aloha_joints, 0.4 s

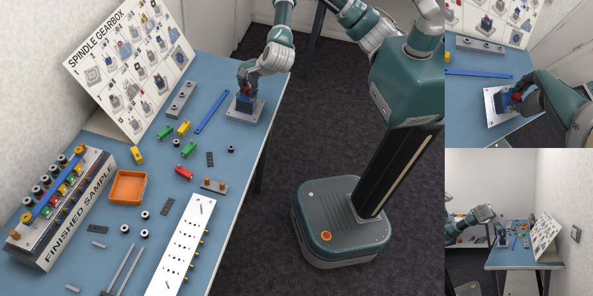R joints 124 32 -119 114 -90 101 -37, 482 -144 110, 0 -1 -100, 35 -94 1, 20, tips 15 31 123, 24 65 125, 6 65 125, -10 43 59, -22 42 53. Torso joints 602. Base. Camera 713 699 915, -11 -60 -79, -99 17 0
[2.168, 0.553, -2.079, 1.997, -1.566, 1.763, -0.651, 0.20, 0.015, 0.031, 0.123, 0.024, 0.065, 0.125, 0.006, 0.065, 0.125, -0.010, 0.043, 0.059, -0.022, 0.042, 0.053, 0.602, 0.000, 0.000, 0.000]

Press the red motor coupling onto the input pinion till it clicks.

[2.254, 0.559, -2.057, 1.977, -1.495, 1.801, -0.710, 0.26, 0.015, 0.026, 0.124, 0.023, 0.067, 0.125, 0.006, 0.068, 0.125, -0.010, 0.042, 0.061, -0.022, 0.041, 0.056, 0.602, 0.000, 0.000, 0.000]
